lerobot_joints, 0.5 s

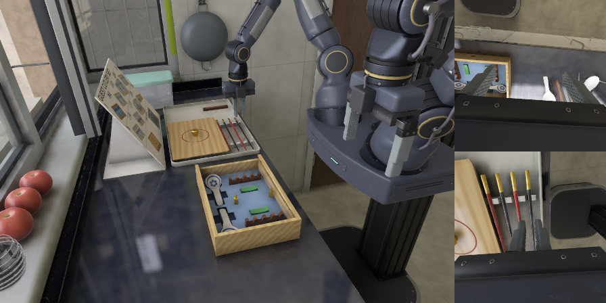R joints 25 21 13 120 -38 41 -73, 370 -297 74, 0 0 -100, -100 0 0, 14. L joints -17 -10 -25 109 -25 79 -3, 311 347 276, 0 0 -100, 0 100 0, 110. Torso joints 524. Base. Camera 640 733 557, -18 -84 -52, -97 23 -4
{"right_j1.pos": 24.7, "right_j2.pos": 21.4, "right_j3.pos": 12.9, "right_j4.pos": 119.8, "right_j5.pos": -38.2, "right_j6.pos": 41.2, "right_j7.pos": -72.9, "right_grip.pos": 13, "left_j1.pos": -17.5, "left_j2.pos": -10.0, "left_j3.pos": -25.1, "left_j4.pos": 108.8, "left_j5.pos": -24.6, "left_j6.pos": 78.7, "left_j7.pos": -2.8, "left_grip.pos": 100, "t1.pos": 523.8, "forward.pos": 0.0, "left.pos": 0.0, "turn_left.pos": 0.0}

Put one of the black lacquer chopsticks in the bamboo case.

{"right_j1.pos": 24.4, "right_j2.pos": 22.8, "right_j3.pos": 12.0, "right_j4.pos": 120.2, "right_j5.pos": -39.8, "right_j6.pos": 39.7, "right_j7.pos": -71.6, "right_grip.pos": 13, "left_j1.pos": -17.5, "left_j2.pos": -10.0, "left_j3.pos": -25.0, "left_j4.pos": 108.8, "left_j5.pos": -24.6, "left_j6.pos": 78.7, "left_j7.pos": -2.7, "left_grip.pos": 100, "t1.pos": 523.8, "forward.pos": 0.0, "left.pos": 0.0, "turn_left.pos": 0.0}
